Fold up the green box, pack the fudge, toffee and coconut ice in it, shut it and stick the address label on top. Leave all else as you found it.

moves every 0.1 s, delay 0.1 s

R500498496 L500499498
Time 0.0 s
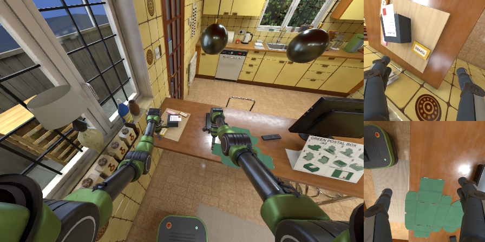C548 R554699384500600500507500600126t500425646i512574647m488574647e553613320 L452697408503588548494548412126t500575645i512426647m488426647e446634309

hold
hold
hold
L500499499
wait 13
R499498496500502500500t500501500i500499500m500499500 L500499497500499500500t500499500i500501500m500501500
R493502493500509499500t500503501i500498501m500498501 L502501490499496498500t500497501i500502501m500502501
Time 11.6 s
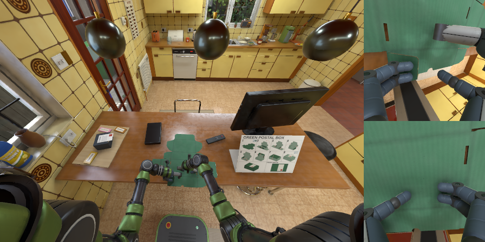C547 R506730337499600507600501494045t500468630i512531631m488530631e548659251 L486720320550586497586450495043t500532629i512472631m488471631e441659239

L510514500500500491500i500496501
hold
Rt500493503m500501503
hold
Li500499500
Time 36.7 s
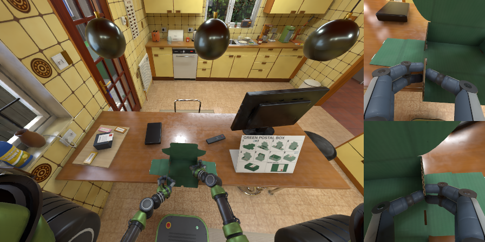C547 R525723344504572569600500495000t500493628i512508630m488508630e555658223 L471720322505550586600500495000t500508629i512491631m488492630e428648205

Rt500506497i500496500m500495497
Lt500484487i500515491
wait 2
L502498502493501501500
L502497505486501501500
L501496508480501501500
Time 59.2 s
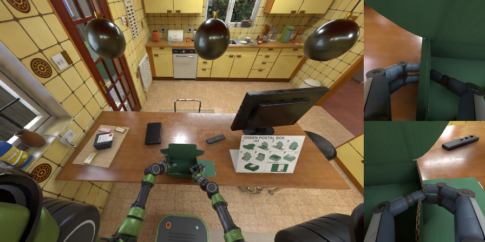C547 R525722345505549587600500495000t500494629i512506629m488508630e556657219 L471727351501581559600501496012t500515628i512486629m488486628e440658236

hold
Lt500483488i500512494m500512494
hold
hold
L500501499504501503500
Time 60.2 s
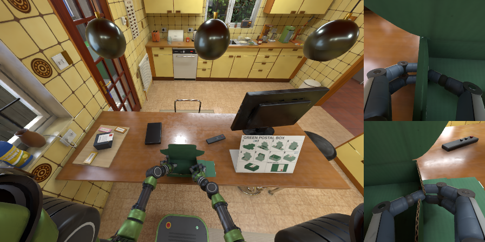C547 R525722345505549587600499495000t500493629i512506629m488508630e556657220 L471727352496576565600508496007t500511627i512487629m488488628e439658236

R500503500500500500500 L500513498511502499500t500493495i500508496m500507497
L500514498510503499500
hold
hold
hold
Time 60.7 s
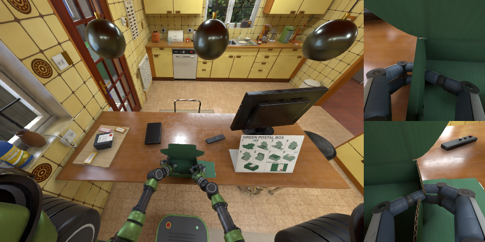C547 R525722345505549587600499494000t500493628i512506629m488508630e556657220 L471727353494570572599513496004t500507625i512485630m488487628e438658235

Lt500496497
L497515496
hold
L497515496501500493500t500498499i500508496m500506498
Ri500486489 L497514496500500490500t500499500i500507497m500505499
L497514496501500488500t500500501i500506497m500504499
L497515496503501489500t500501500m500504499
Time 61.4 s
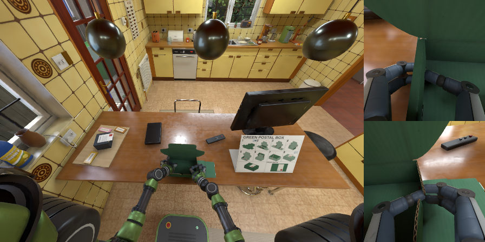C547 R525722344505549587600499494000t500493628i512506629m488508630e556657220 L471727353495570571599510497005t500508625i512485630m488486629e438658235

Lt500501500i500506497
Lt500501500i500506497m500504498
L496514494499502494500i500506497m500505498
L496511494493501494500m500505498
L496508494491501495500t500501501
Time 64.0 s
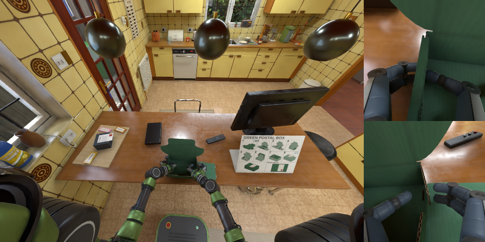C547 R523718344503558581600500496037t500469629i512524630m488524631e556657219 L471728351500575566600503497006t500509626i512487631m488487630e439658234

R503479496478499503500t500501500i500503500m500503500
R506480496477499503500 Li500504499m500504499
R510483496478499503500t500499500i500502500m500503500
R513486496479499503500
R516490496480499502500t500498500i500502500m500502500
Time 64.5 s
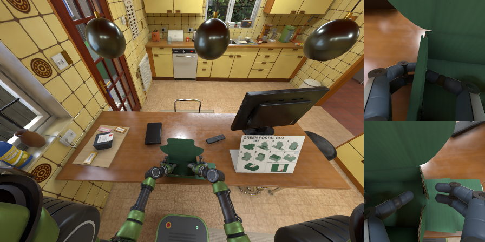C547 R524711342499579561600504497038t500472629i512527630m488527631e554658223 L471728351501575566600502496005t500509626i512487631m488487630e439658234

R519494497481499502500
R524499498481499502500t500498500i500502500m500502500
R529503499481499503500i500502500
R534508499480499503500t500498500i500502500m500502500
R535512498481499502500
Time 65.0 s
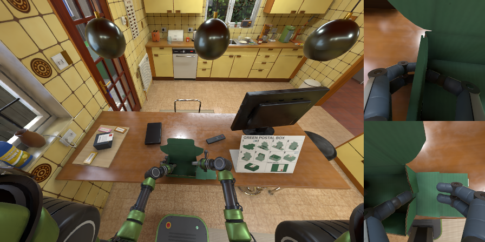C547 R532709341495593537600507497043t500469629i512529630m488530631e552659233 L471728351501575566600502496005t500509626i512487631m488487630e439658234

R535519498481499502500
R534526497483500501500
R534533497483500501500
R535538497484500500500
R529533498486500500500
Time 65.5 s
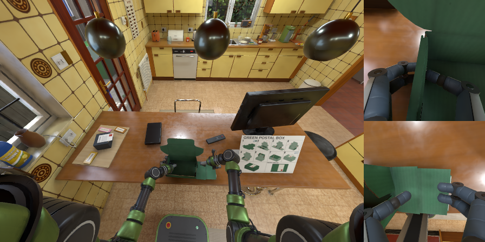C547 R546718340491599513600509496046t500468629i512531630m488531631e553659247 L471728351501575566600502496005t500509626i512487631m488487630e439658234

R519521498
hold
hold
hold
hold
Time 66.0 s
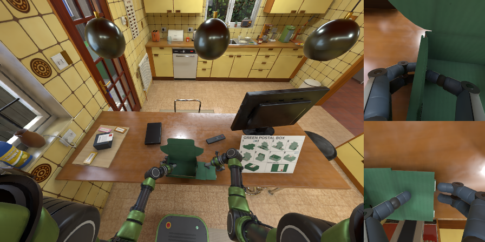C547 R554726339491600500599509495046t500468629i512531630m488531631e555658255 L471728351501575566600502496005t500509626i512487631m488487630e439658234

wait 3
R500501500
hold
hold
R499500499
Lt500497498
hold
R500497499
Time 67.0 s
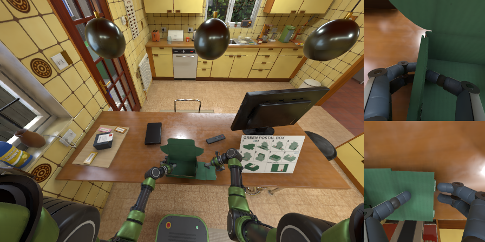C547 R554727339491600500600509495046t500468629i512531630m488531631e555658255 L471728351501575566600502496005t500509626i512487631m488487630e439658234

R499486499501499500500 L500503498500502499500
R498474498502498501500 L499502497500503499500
R494469495507494502500 L499502497500504499500
R490472491511490503500 L499502497500504499500
R486479488515486504500 L499502497500504499500t500496497i500505498m500504498
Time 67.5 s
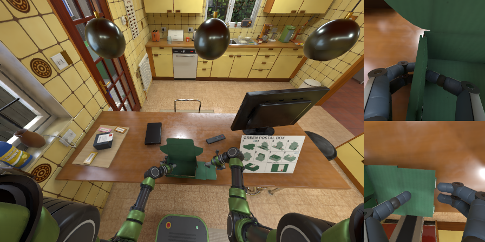C548 R553719338490599504600510499046t500468629i512531630m488531631e555658253 L470728351503575566600502493005t500509626i512487631m488487630e439658234

R484484486517485504500 L499502497500504499500
R484487486518484505500
R484489487518484505500
R484489488517484505500
R484490488517485504500
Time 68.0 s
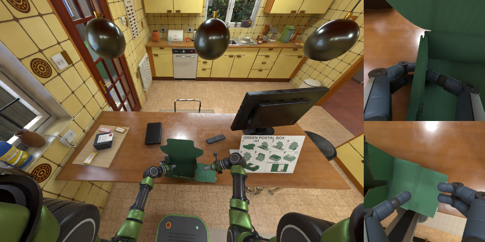C547 R546713334481595525596513523046t500468629i512531630m488531631e552659242 L470728351506575566599501490005t500509626i512487631m488487630e440658235

R485490487517485504500
R485490487517485504500
R485490488517485505500
R485490488517484505500
R485490488517484505500
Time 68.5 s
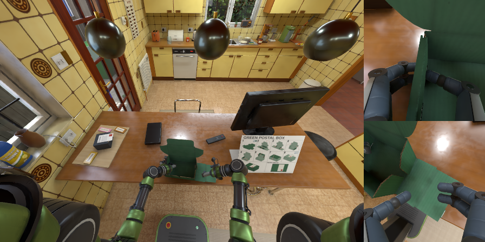C547 R540709329468585541588510546046t500468629i512531630m488531631e549659232 L470728351506575566599501490005t500509626i512487631m488487630e440658235

R485490488517484505500
R485491488517485504500
R486492488516486504500
R490493492512490503500
R494496495
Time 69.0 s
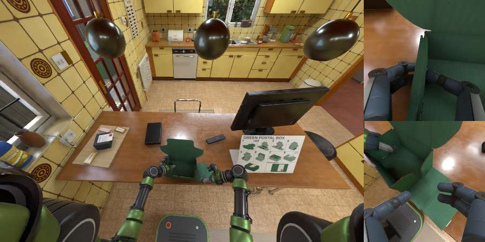C547 R534705325454572552576502565046t500468629i512531630m488531631e547658226 L470728351506575566599501490005t500509626i512487631m488487630e440658235

hold
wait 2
Rm500501500
Rt500490506i500510506m500510506
Rt500467511i500533511m500533511
Rt500445505i500557505m500557505
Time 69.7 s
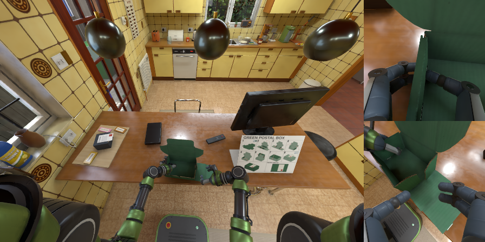C547 R533704325451570553574500568055t500463632i512535634m488536634e547658225 L470728351506575566599501490005t500509626i512487631m488487630e440658235

Rt500441492i500559493m500559493
Rm500539488
Ri500519490m500520489
Rt500492495i500508495
hold
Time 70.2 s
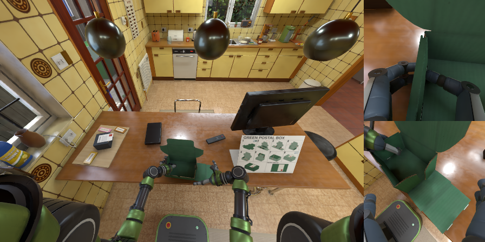C547 R533704325451570553574500568126t500401629i512600630m488600630e547658225 L470728351506575566599501490005t500509626i512487631m488487630e440658235

hold
L499502498500499501500
L499502498500498502500
L500502498500497504500
L500502498500497504500
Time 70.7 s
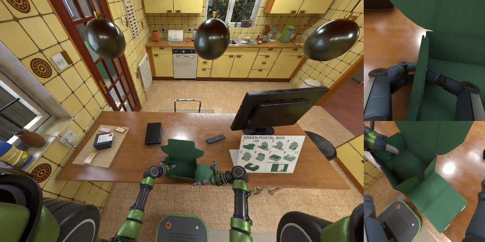C547 R533704325451570553574500568126t500397627i512603629m488603629e547658225 L470728351503575566600503491004t500509626i512487631m488487630e440658235

L499502499500496504500
L499502499500496504500
L499502498500496504500
L499502498501496504500
hold
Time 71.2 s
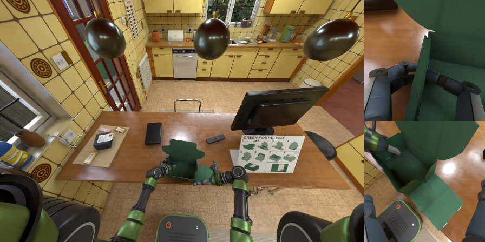C547 R533704325451570553574500568126t500397627i512603629m488603629e547658225 L470728351495575566600509497004t500509625i512488631m488487630e439658234

hold
hold
hold
R496506500504496504500
R493512500507492508500
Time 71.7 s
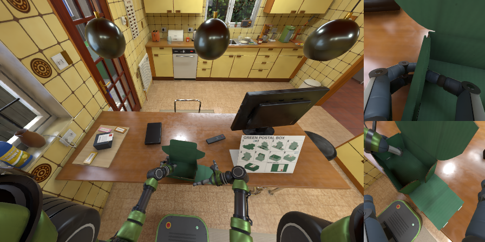C547 R533704325451569553573500568126t500397627i512603629m488603629e547658225 L470728351493575566599511498004t500509625i512488631m488487630e438658234

R490517501510488511500
R488519501511487513500t500501500i500499500m500499500
R487520503511486513500
R486519505510486513500 Li500503499m500505498
R485518508510486512500t500503503i500497502m500497502
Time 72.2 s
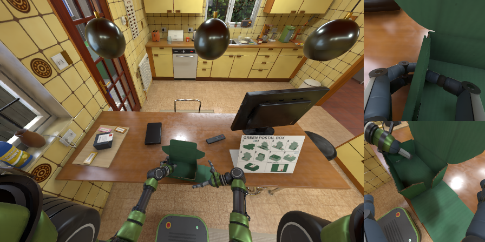C547 R528711325432553551561501579126t500399628i512601630m488601630e548659231 L470728351493575566599511498004t500509625i512488631m488487630e438658234

R483517511509486511500t500504502i500496502m500496502
R481517515509485511500t500503502i500498501m500498501
R479517517508484510500t500506504i500496503m500496503
R479515517506484508500t500505503i500494503m500494503
R480512515504486506500t500505503
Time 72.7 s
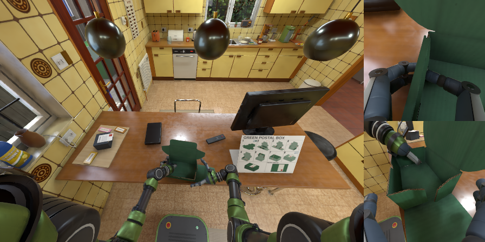C547 R520718331415534541543498590126t500404632i512596633m488596633e554659248 L470728351493575566599511498004t500509625i512488631m488487630e438658234

R486507509502490503500t500505503i500496502m500496502
R494503504t500505504i500495504m500495504
R499500499
R502499498t500507505i500492506m500492506
R503498498t500501501i500497502m500497502
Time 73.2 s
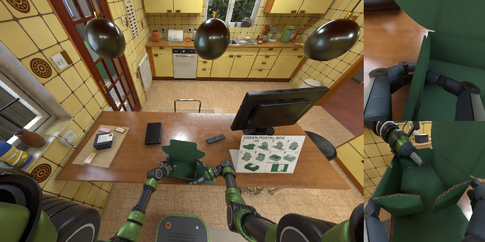C548 R516721333410530532533497594126t500411637i512588638m488588638e556656261 L470728350493575566599511498004t500509625i512488631m488487630e438658233

R503499499t500503502i500498501m500498501
R503499499t500503501i500497500m500498500
R502499498t500508504i500493503m500494503
R502498498t500508504m500494503
Rt500507504i500493504m500495503 Lt500496499
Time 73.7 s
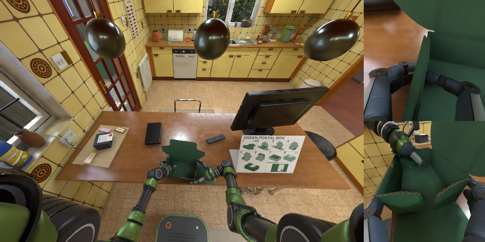C547 R517720333410530532533497594126t500417640i512584640m488582641e557657261 L470728350493575566599511498004t500509625i512488631m488487630e438658234

Rt500506503i500492504m500496502
Rt500506503i500491505m500495503
Rt500507503i500490505m500494503
Rt500508504i500490505m500493503
Rt500509504i500489505m500492503
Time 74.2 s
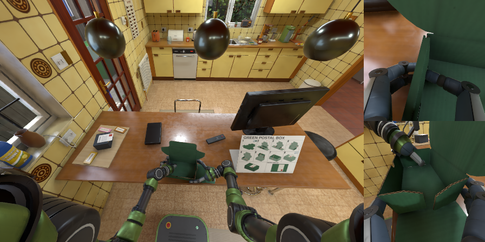C547 R518720333410530532533497594126t500421642i512581642m488578644e556657261 L470728350493575566599511498004t500509626i512488631m488487630e438658234

Rt500515506i500482507m500484506
Rt500514505i500482507m500484506
Rt500513505m500484506
Rt500509502i500487504m500487504
Rt500505501i500490503m500490503 L500501499499501499500
Rt500503501i500491503m500491503 L499501498498503498500
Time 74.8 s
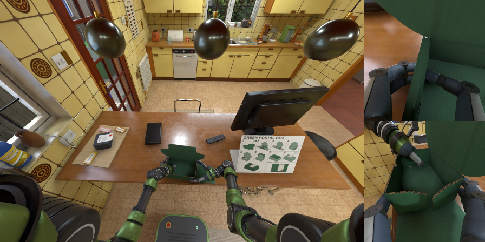C547 R518720333411530533534497594126t500429646i512575645m488574646e556657260 L470728350493575566599511499004t500508626i512487631m488487630e438658234

Rt500502501i500493503m500492503 L499500498498506496500
Rt500502501m500493502 L499500497497507495500
Rt500502501i500494502m500494502 L499499497497508494500
Rm500495502 L499498497497508494500
Rt500502501i500495502 L499498498498507495500
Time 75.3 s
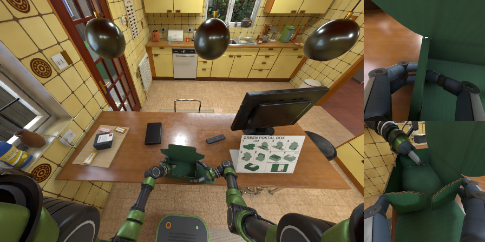C548 R518720333411530533534497594126t500427645i512575645m488574646e556657260 L470728350501577564599506491005t500509626i512487631m488487630e439658234

L499499499499505496500
Rm500496501 L500499499
Rt500502501
Ri500496501
hold
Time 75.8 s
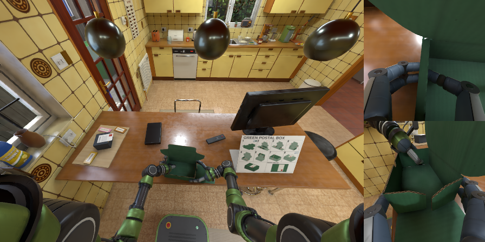C548 R518720333411530533534497594126t500425645i512575645m488574646e556657260 L470728349508578562599502486005t500509627i512487631m488487631e440658235

Ri500497501m500497501
Rt500501500i500499500m500499500 L500500498502501498500
Rt500499500i500501500m500501500 L499502497504501497500
Rt500498500i500502500m500502500 L500504497506501497500
Rt500498500i500502500m500502500 L500507497508501497500
Rt500499500 L500510498509501497500
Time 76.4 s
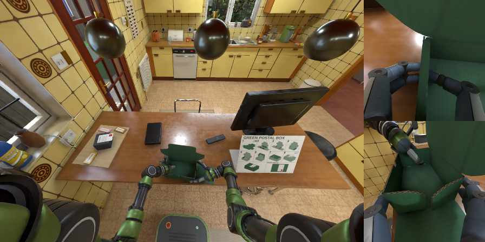C547 R518720333410530532533497594126t500423644i512578644m488576645e556657260 L470727350509576564599500486005t500509627i512487631m488487631e440658235

Rt500502501 L499512497510501497500t500498499i500506497
Rt500507502i500494502m500496501 L499513497510501498500
Rt500511504i500491503m500493502 L499514497510501498500
Rt500512504i500489504m500492503 L499514496510502497500
Rt500508503i500492503
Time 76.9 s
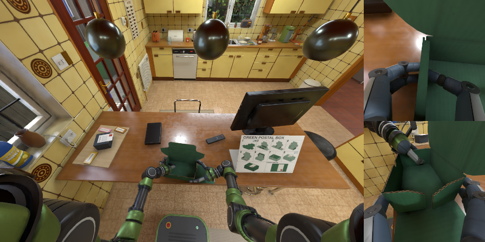C547 R517720333410530532533497594126t500425645i512577644m488575645e556657262 L469727351508572569599503485005t500510627i512487631m488487630e440658235

Rt500507503i500493503m500494503
Rt500504502i500495503m500496502 L500516494
Rt500503501i500496502
Rt500502501i500496502m500497501 L500517493503499493500
Ri500497501m500498501
Rt500502501
Rt500502501
R499500501i500498501m500498501
hold
R498500502t500502501
Rm500499501
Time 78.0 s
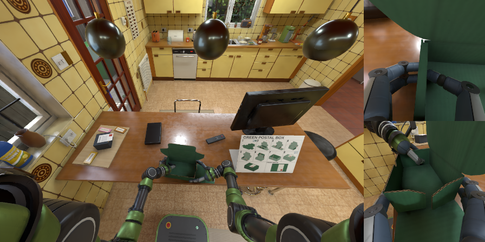C547 R517720334410530532533497594126t500425645i512577645m488575646e556657262 L469727352508570571599505484005t500510627i512487631m488488630e440658234

Rm500499500
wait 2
L500515493502499493500
Rt500502501i500499501 L500514492500499494500t500498499i500504498m500503499
R496501502500499500500t500501500i500499500m500499500 L500512492499499494500t500499500i500501500m500501500
R494501503500498500500t500499500i500501500m500501500 L500510493499500495500t500501500i500499500m500499500
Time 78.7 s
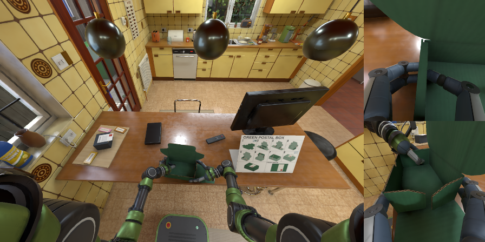C547 R517720334410530532533498594126t500424645i512577645m488575646e556657262 L469727351508572569599504485005t500510627i512487631m488488630e440658234

R494501503t500498499i500502499m500503499 L500508494t500502500i500498500m500498500
R494501502t500499500i500500499m500501500
R495501501t500499500i500501499m500501499 Lm500500499
R495501501t500497499i500503498m500503498
Rt500488491i500513491m500512491
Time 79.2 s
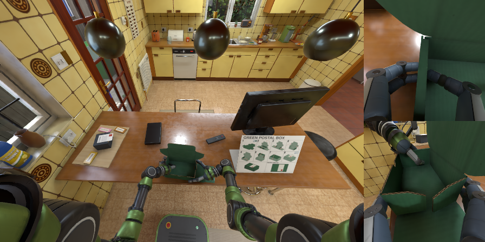C547 R516720334410530530531498595126t500421644i512579644m488578645e556656263 L469728350509575566599500486010t500512628i512484632m488485631e440658234

R497500500t500496496i500505497m500504497
R504497496499505499500t500490491i500508494m500509494
R512492490498509497500t500496497i500503498m500504497
R519487484496514494500t500489492i500512492m500513491 Lm500501499
R521483480495516491500t500496497i500506496m500507495
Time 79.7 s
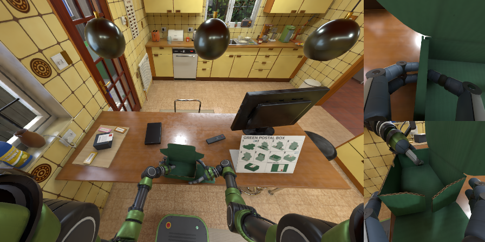C548 R517720333411531534535498594126t500410635i512589637m488587638e556657259 L470728349509575566599500486010t500512628i512484631m488485630e440658234

R520482480493516490500t500489493i500511492m500512492 Lm500502499
R517482482493515489500t500495497i500504497m500505497
R514482485492514489500t500493495i500506496m500508495
R512481487491514488500
R510480488490514488500 L500507496504501499500m500501500
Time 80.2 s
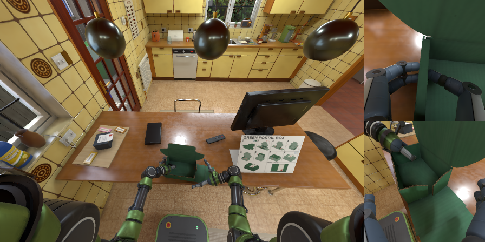C547 R525714327426547548554500584126t500400629i512599631m488599631e551659238 L470728350509575566599500486010t500512628i512485631m488486630e440658234

R509480489489514488500m500501499
R508480490490514488500
R507481492490513488500
R505486494493510491500
hold
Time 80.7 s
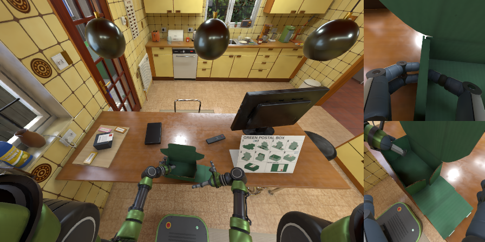C547 R530706323445566552569501572126t500397627i512602629m488601629e547658225 L470728350509575566599500486010t500512628i512485631m488486630e440658234

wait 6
R500500499
hold
hold
hold
hold
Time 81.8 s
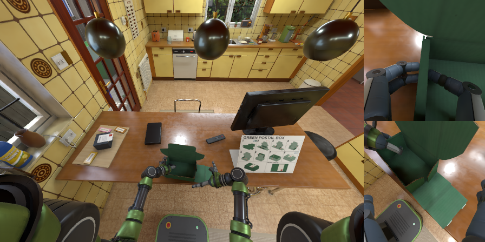C547 R531704322451570552573500568126t500397627i512602629m488601630e546657223 L470728350509575566599500486010t500512628i512485631m488486630e440658234

Rt500503503i500496503m500497502
Rt500512510i500487510m500489509
Rt500521515i500478515m500479514
Rt500524515i500476515m500476515
Ri500482510
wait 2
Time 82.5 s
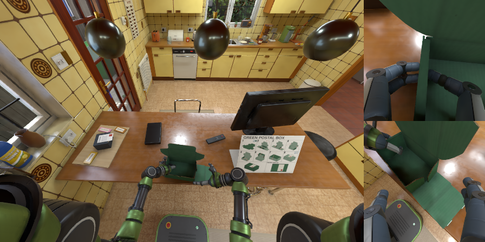C547 R531704322451570552573500568126t500421643i512578645m488578645e546657223 L470728350509575566599500486010t500512628i512485631m488486630e440658234

hold
R497499501499504500500t500503501i500498501m500498501
R496499503497508501500t500505502i500496501m500496501
R495499505496511501500t500504500i500497500m500496500
R495499506495512501500t500505500i500496500m500496500
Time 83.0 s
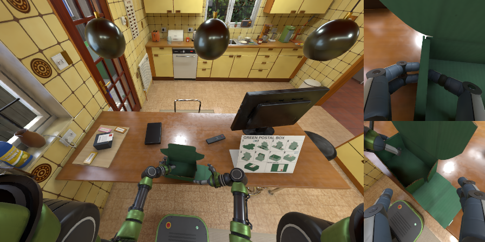C547 R530704323453570553576502565126t500427646i512572647m488572647e546657222 L470728350509575566599500486010t500512628i512485631m488486630e440658234

R494499506495512501500i500497499m500497499
R494499506495512501500t500504500i500496500m500497500
R494499506495512501500t500504500i500496500m500496500
R495499506495513501500t500504500i500496500m500496500
R495499506495513501500t500504500i500496500m500496500
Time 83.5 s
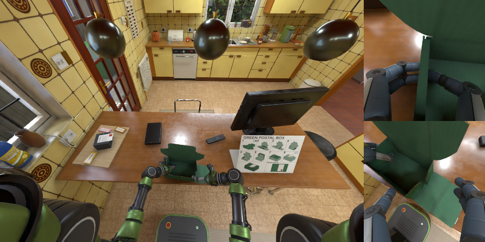C547 R528704325462574555586507550115t500434646i512566647m488566647e547657220 L470728350509575566599500486010t500512628i512485631m488486630e440658234

R495499506496513501500t500504500i500496500m500496500
R494499506496512501500t500504500i500496500m500496500
R494499506495512501500t500504500i500496500
R494499506495512500500t500504500i500496500m500497500
R495499506495513500500t500504500i500496500m500493500
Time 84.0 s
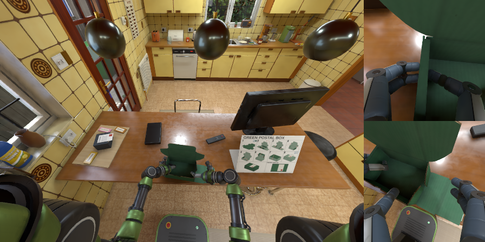C547 R527704328471577556594511534103t500440646i512560647m488560647e548656218 L470728350509575566599500486010t500512628i512485631m488486630e440658235

R494499507495514501500t500504500i500496500m500496500
R493500507495515501500t500507500i500492500m500493500
R493500508495516501500t500504500i500496500m500496500
R493501508495515501500t500507500i500493500m500493500 Lm500501500
R494502509496514501500t500504500m500496500 Lm500501500
